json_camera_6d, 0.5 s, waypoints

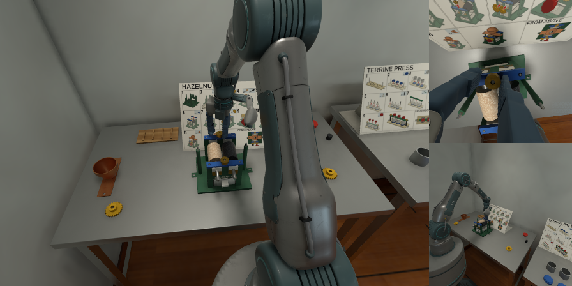R 35 -34 870, 2 74 67, 94 22 -27, 38. Base. Camera 713, -2 -74 -67
{"arm": {"position": [0.035, -0.034, 0.870], "rotation": [0.346, -0.636, 0.690, 0.938, 0.217, -0.271], "gripper": 0.038}, "base": [0.000, 0.000, 0.000]}

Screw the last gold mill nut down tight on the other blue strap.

{"arm": {"position": [0.034, -0.034, 0.870], "rotation": [0.358, -0.633, 0.687, 0.933, 0.223, -0.281], "gripper": 0.000}, "base": [0.000, 0.000, 0.000]}
